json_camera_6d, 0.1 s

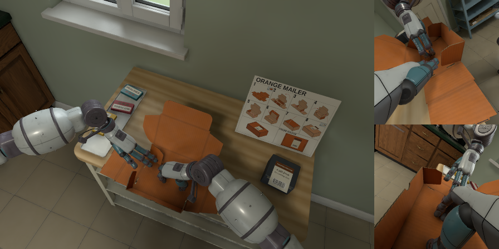R -57 237 1024, -6 56 82, -87 -44 24, 56, tips 21 20 153, 30 96 155, 6 96 155. L -265 132 1085, -14 53 83, -94 -32 5, 35, tips 72 -128 92, 38 -177 120, 7 -190 124. Base. Camera 1823, 6 -57 -82
{"right": {"position": [-0.057, 0.237, 1.024], "rotation": [-0.497, 0.699, -0.514, -0.866, -0.439, 0.240], "gripper": 0.056, "thumb": [0.021, 0.020, 0.153], "index": [0.030, 0.096, 0.155], "middle": [0.006, 0.096, 0.155]}, "left": {"position": [-0.265, 0.132, 1.085], "rotation": [-0.296, 0.781, -0.550, -0.945, -0.325, 0.048], "gripper": 0.035, "thumb": [0.072, -0.128, 0.092], "index": [0.038, -0.177, 0.120], "middle": [0.007, -0.190, 0.124]}, "base": [0.000, 0.000, 0.000]}

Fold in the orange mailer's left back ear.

{"right": {"position": [-0.057, 0.244, 1.033], "rotation": [-0.498, 0.696, -0.516, -0.865, -0.441, 0.240], "gripper": 0.054, "thumb": [0.022, 0.022, 0.153], "index": [0.030, 0.097, 0.155], "middle": [0.006, 0.096, 0.154]}, "left": {"position": [-0.295, 0.130, 1.074], "rotation": [-0.293, 0.781, -0.552, -0.945, -0.323, 0.045], "gripper": 0.035, "thumb": [0.072, -0.128, 0.092], "index": [0.037, -0.178, 0.119], "middle": [0.006, -0.190, 0.125]}, "base": [0.000, 0.000, 0.000]}
